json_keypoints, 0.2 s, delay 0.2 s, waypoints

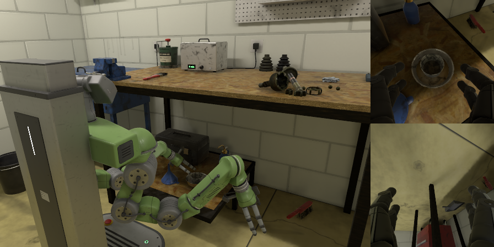R 321 -566 248, 23 -35 -91, 90 42 7, 126, tips 18 -74 147, 18 74 147, -18 74 147, -18 -74 147. L 693 -9 140, 62 -35 -70, -49 -87 0, 102, tips 18 59 147, 18 -59 147, -18 -59 147, -18 59 147. Camera -532 -799 942, 79 52 -33, 54 -84 -3
{"right": {"points": [292.9, -523.4, 356.7, 255.0, -596.6, 243.0, 386.9, -534.6, 253.0], "thumb": [18.4, -73.9, 146.7], "index": [18.4, 73.7, 146.7], "middle": [-18.4, 73.7, 146.7], "ring": [-18.4, -73.7, 146.7]}, "left": {"points": [618.6, 32.8, 223.9, 663.2, -62.1, 139.5, 722.9, 44.2, 139.5], "thumb": [18.4, 59.0, 147.0], "index": [18.4, -58.8, 147.1], "middle": [-18.4, -58.6, 146.8], "ring": [-18.4, 58.8, 147.1]}}

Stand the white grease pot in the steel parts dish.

{"right": {"points": [292.9, -523.6, 356.6, 255.0, -597.0, 242.9, 387.0, -535.0, 252.8], "thumb": [18.4, -73.8, 146.7], "ring": [-18.4, -73.6, 146.7]}, "left": {"points": [597.7, 45.7, 240.2, 640.2, -50.8, 155.5, 702.4, 57.4, 155.3], "thumb": [18.4, 60.8, 147.0], "index": [18.4, -60.4, 147.0], "middle": [-18.4, -60.5, 146.8], "ring": [-18.4, 60.3, 147.0]}}
